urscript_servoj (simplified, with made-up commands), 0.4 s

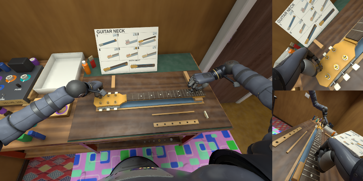R joints 43 61 -54 59 132 -86 -101, 468 -396 930, -7 34 -94, 9 94 33, 0, tips 21 44 80, 17 50 125, 6 43 75, -10 40 66, -22 39 60. L joints 45 43 -65 108 33 -64 43, 529 135 922, 0 1 -100, -94 33 0, 1, tips 19 -36 124, 16 -59 124, 6 -44 68, -9 -40 60, -21 -39 54. Torso joints 789. Base. Head -9 54. Camera 121 -11 1492, 58 -9 -81, -16 -99 0
right: servoj([0.7478, 1.0667, -0.9458, 1.0284, 2.2962, -1.5094, -1.7707])
right: rq_move(255)
right: set_thumb([0.021, 0.044, 0.080])
right: set_index([0.017, 0.050, 0.125])
right: set_middle([0.006, 0.043, 0.075])
right: set_ring([-0.010, 0.040, 0.066])
right: set_little([-0.022, 0.039, 0.060])
left: servoj([0.7812, 0.7421, -1.1261, 1.8918, 0.5721, -1.1223, 0.7560])
left: rq_move(253)
left: set_thumb([0.019, -0.036, 0.124])
left: set_index([0.016, -0.059, 0.124])
left: set_middle([0.006, -0.044, 0.068])
left: set_ring([-0.009, -0.040, 0.060])
left: set_little([-0.021, -0.039, 0.054])
set_torso([0.789])
set_base([0.000, 0.000, 0.0000])
set_head([-0.1572, 0.9433])

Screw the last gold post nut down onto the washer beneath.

right: servoj([0.7480, 1.0622, -0.9481, 1.0238, 2.2928, -1.5081, -1.7711])
right: rq_move(254)
right: set_index([0.016, 0.053, 0.125])
right: set_little([-0.023, 0.038, 0.061])
left: servoj([0.7998, 0.7662, -1.1373, 1.8651, 0.6716, -1.0346, 0.6118])
left: rq_move(246)
left: set_thumb([0.018, -0.034, 0.124])
left: set_index([0.015, -0.061, 0.125])
left: set_middle([0.006, -0.044, 0.069])
left: set_ring([-0.009, -0.040, 0.061])
left: set_little([-0.021, -0.040, 0.055])
set_base([0.000, 0.000, -0.0003])
